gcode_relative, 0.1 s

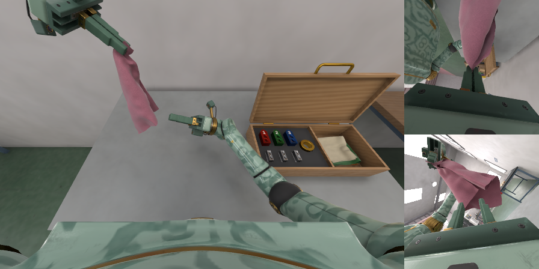R 435 100 253, -5 92 38, 61 33 -72, 34. L 453 177 464, -15 -73 -67, 98 -21 0, 2. Base. Head 0 54. Camera 123 0 592, 58 0 -81, 0 -100 0

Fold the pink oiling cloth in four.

T1 G91 G1 X-0.4 Y2.6 Z3.2 A1.3 B3.1 C0.8 S33.9
T2 G91 G1 X-0.4 Y0.8 Z3.3 A0.0 B0.0 C-0.6 S0.0
